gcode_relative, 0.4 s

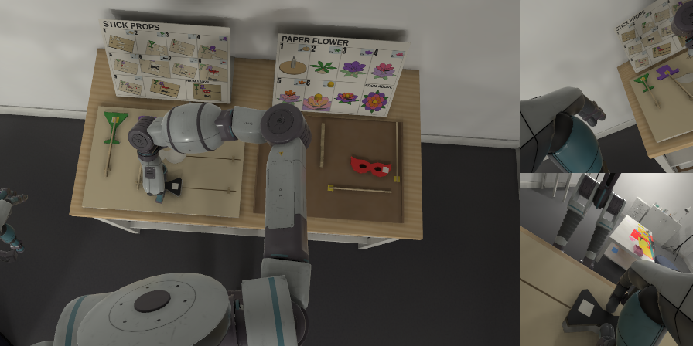R 511 103 32, 1 -1 -100, -98 22 -1, 10, tips 24 36 133, 26 77 135, 9 56 78. L 403 465 271, 0 0 -100, -100 0 0, 119, tips 21 14 152, 30 -130 154, 6 -130 154. Base. Camera 162 -167 1504, 23 -4 -97, -13 -99 1

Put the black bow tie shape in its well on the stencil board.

T1 G91 G1 X1.0 Y1.5 Z-3.8 A0.0 B0.0 C0.0 S0.0
